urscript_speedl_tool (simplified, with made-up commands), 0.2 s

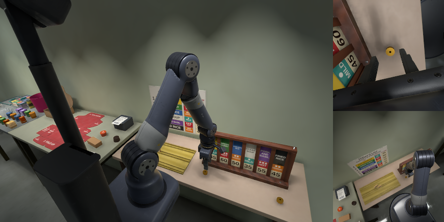R 143 691 681, 1 100 0, -48 0 -87, 48. Base. Camera 764, -5 46 89, 99 11 0

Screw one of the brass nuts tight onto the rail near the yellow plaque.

speedl(in_tool([-0.058, -0.008, 0.103, 0.00, 0.00, 0.00]), a=5)
rq_move(143)
set_base([0.000, 0.000, 0.00])
